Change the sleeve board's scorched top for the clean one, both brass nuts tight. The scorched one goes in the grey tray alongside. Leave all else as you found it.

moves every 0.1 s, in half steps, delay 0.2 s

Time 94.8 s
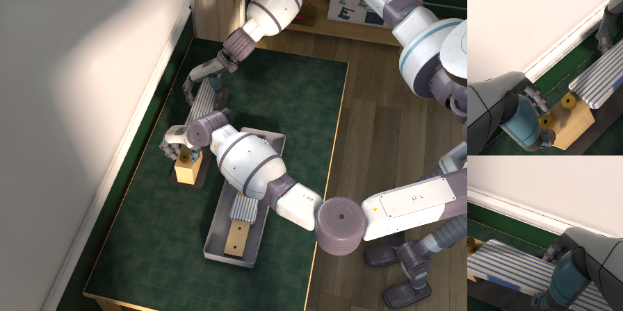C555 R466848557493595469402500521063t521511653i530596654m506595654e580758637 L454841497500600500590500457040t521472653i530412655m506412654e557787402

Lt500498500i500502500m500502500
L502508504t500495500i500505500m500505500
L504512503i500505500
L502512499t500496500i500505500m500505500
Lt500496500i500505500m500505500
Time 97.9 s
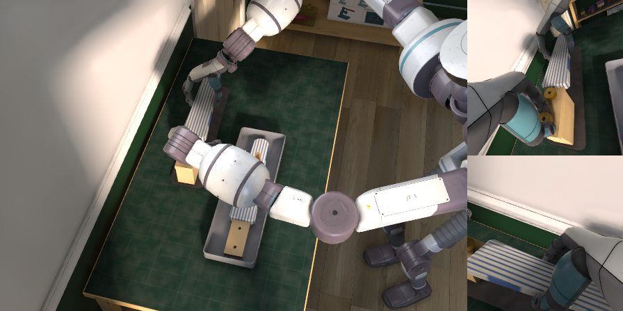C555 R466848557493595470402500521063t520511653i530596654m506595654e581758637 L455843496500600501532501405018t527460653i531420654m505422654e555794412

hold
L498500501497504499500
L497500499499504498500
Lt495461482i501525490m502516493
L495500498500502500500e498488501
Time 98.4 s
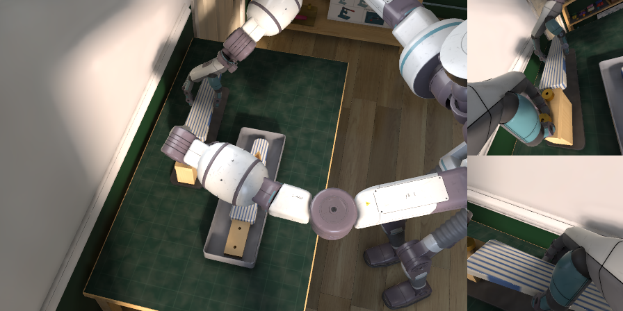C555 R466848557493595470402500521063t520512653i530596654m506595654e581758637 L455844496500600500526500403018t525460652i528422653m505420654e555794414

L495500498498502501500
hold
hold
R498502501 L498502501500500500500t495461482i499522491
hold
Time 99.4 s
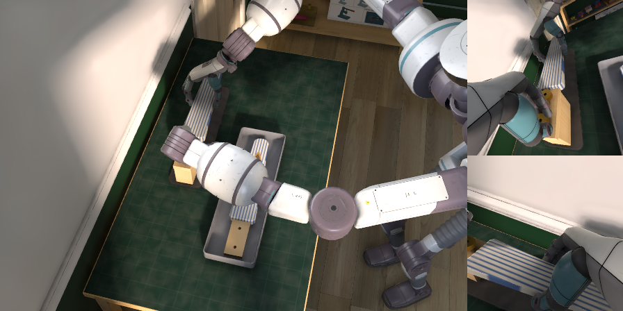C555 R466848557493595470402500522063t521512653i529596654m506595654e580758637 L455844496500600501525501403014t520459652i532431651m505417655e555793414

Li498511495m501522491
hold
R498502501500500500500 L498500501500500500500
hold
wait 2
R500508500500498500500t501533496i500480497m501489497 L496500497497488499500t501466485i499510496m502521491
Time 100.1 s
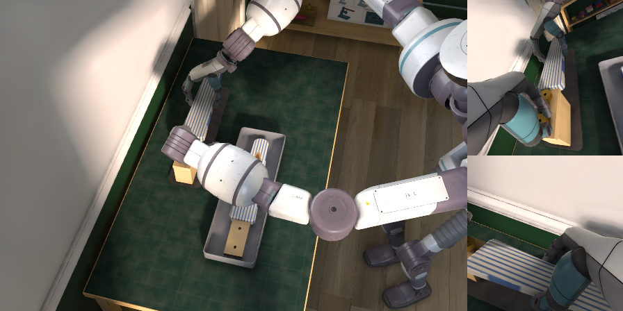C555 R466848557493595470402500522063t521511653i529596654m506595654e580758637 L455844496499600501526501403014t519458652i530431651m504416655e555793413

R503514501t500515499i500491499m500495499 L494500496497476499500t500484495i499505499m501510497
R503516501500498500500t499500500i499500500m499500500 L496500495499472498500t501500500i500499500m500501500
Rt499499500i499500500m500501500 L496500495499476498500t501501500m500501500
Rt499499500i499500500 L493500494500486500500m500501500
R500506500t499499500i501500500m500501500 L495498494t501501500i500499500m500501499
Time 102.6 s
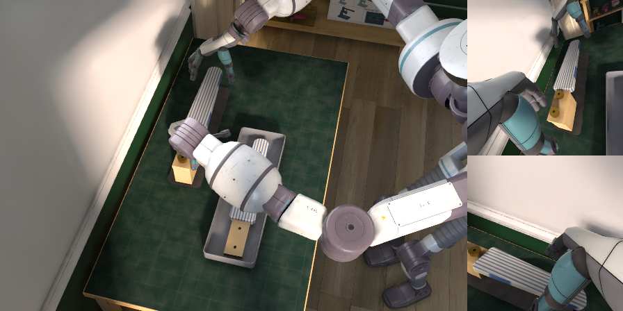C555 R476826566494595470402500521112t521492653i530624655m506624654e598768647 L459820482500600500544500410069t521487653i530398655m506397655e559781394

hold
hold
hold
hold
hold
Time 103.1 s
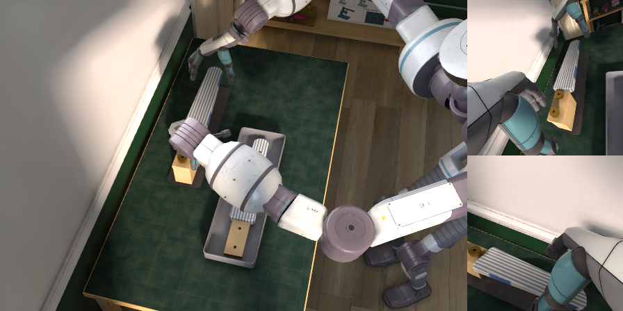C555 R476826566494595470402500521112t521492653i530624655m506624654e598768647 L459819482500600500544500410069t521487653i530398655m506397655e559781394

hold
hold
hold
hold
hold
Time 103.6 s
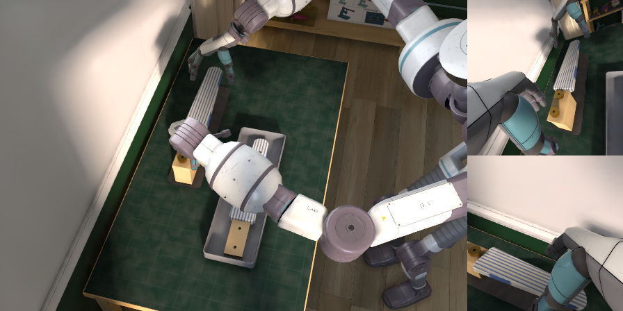C555 R476826566494595470402500521112t521492653i530624655m506624654e598768647 L459819482500600500544500410069t521487653i530398655m506397655e559781394

done
